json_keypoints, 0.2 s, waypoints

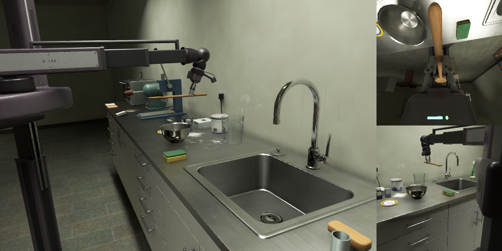R 558 533 1189, -27 -21 -94, 59 -80 1, 11. Camera 1045 -699 1345, -37 90 -23, 93 37 -5
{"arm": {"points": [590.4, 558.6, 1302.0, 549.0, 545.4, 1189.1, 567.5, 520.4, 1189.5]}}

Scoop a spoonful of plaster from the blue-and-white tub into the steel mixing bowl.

{"arm": {"points": [589.8, 588.9, 1301.7, 562.9, 565.9, 1186.6, 572.9, 548.8, 1189.4]}}
